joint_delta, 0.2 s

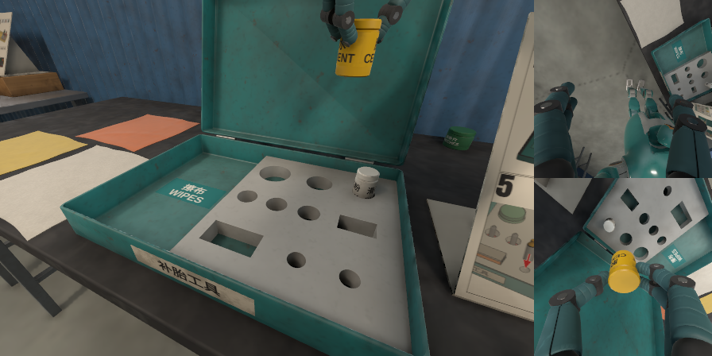R joints 107 94 -84 125 100 -81 -28, 393 -304 254, 20 -3 -98, 15 99 0, 34, tips 0 -26 145, 12 25 147, -12 26 146. L joints 131 60 -86 64 -61 115 -53, 474 233 484, 0 0 -100, 0 -100 0, 126, tips 0 75 145, 12 -74 147, -12 -74 147. Torso joints 483. Base. Head -31 32. Camera 185 -47 241, 73 -44 -52, -52 -85 0

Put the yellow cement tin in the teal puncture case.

R457473484495457541525486t500514495i500488497m500489497 E501500
